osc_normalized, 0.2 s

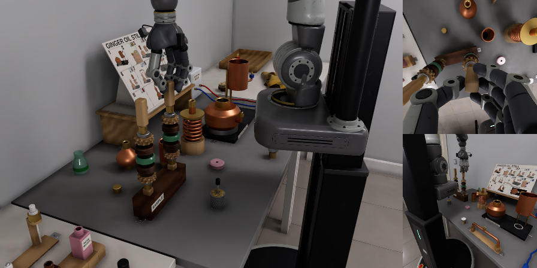R 423 59 1132, 0 1 -100, -53 -85 0, 20, tips 0 -19 176, 30 14 176, 0 24 179, -30 12 176. Base. Camera 166 1052 1477, 14 -88 -44, -99 -16 0

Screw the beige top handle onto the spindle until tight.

[0.001, -0.004, 0.000, -0.002, 0.001, -0.504, 0.93, 0.000, -0.014, 0.007, 0.000, 0.000, 0.000, 0.000, 0.025, 0.009, 0.000, 0.000, 0.000, 0.000, 0.000, 0.000]
